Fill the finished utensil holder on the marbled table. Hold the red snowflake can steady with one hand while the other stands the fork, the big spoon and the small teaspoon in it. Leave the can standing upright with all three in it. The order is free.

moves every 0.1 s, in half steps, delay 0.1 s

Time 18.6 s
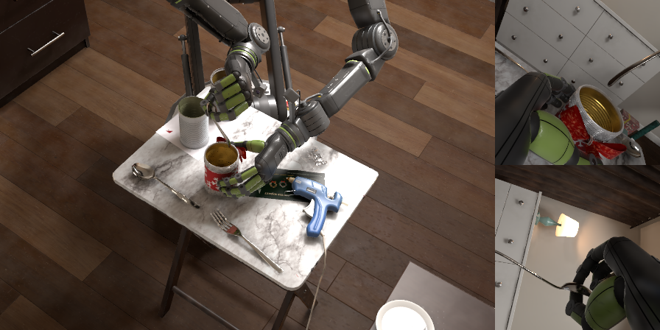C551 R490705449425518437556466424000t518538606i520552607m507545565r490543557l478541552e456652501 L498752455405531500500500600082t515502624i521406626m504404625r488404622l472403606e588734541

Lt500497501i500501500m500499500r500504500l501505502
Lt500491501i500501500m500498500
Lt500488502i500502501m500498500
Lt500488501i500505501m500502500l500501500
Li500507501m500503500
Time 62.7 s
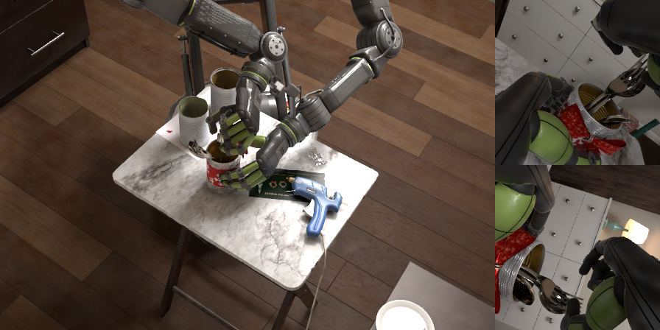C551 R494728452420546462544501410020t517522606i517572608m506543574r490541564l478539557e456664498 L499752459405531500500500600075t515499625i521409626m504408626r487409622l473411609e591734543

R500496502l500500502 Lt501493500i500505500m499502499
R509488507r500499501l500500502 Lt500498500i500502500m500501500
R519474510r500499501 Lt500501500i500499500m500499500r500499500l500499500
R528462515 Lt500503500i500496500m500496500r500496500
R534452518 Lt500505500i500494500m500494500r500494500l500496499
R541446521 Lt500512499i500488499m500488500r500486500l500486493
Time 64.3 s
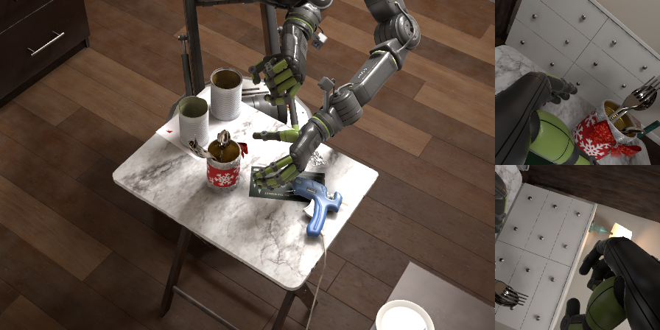C551 R514701462420545461544502410020t517522606i517572608m506543574r490540566l478539560e470651502 L520745459405531499499500600096t515511623i521395624m504395625r487395622l472396602e606730549

R498498502 L540472501
L526480501
L516486502
L508494501
hold
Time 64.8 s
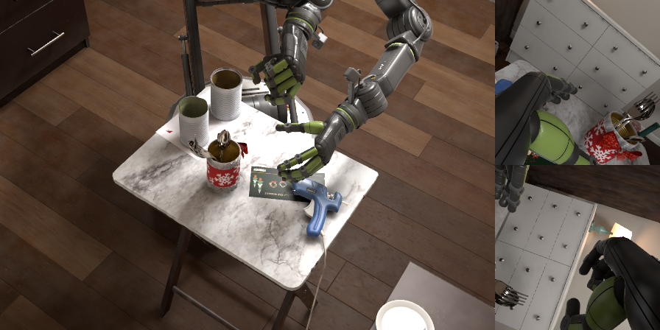C551 R514701462420545461544502410020t517522606i517572608m506543574r490540566l478539560e470651502 L530739459405531500500500600096t515511623i521395624m504395625r487395622l472396602e610728551

L498498502
hold
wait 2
L496498500
L496500500
R496498500
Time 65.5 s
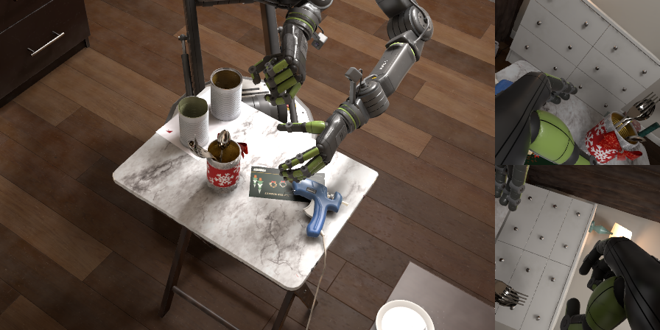C551 R514701462420545461544502410020t517522606i517572608m506543574r490540566l478539560e470651502 L529739459405531500500500600096t515511623i521395624m504395625r487395622l472396602e610728551

hold
hold
hold
hold
hold
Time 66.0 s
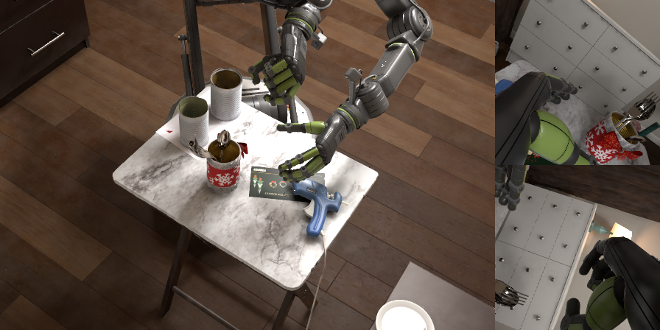C551 R514701462420545461544502410020t517522606i517572608m506543574r490540566l478539560e470651502 L529739459405531500500500600096t515511623i521395624m504395625r487395622l472396602e610728551

hold
hold
hold
hold
hold
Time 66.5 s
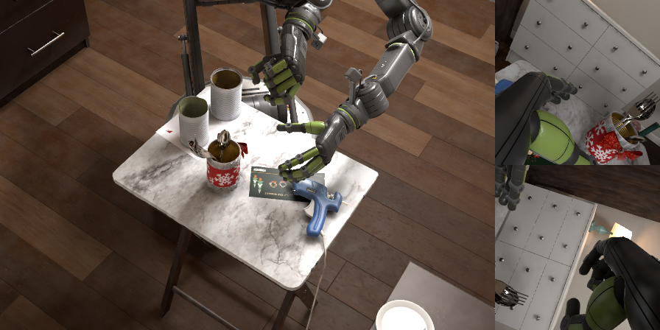C551 R514701462420545461544502410020t517522606i517572608m506543574r490540566l478539560e470651502 L529739459405531500500500600096t515511623i521395624m504395625r487395622l472396602e610728551

done
